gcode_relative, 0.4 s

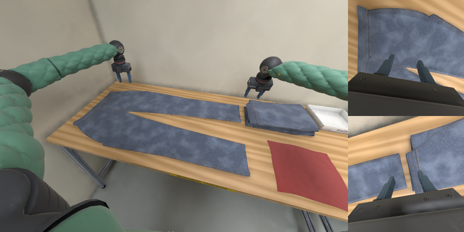R 947 -183 962, 27 1 -96, 8 -100 1, 61. L 823 645 972, 0 -1 -100, 23 -97 0, 61. Base. Head 20 42. Camera 143 32 1415, 69 25 -68, 34 -94 0

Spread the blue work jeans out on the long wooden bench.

T1 G91 G1 X30.4 Y38.0 Z-20.2 A-0.3 B6.3 C0.7 S60.9
T2 G91 G1 X25.6 Y79.3 Z-39.8 A0.1 B0.2 C3.3 S61.0
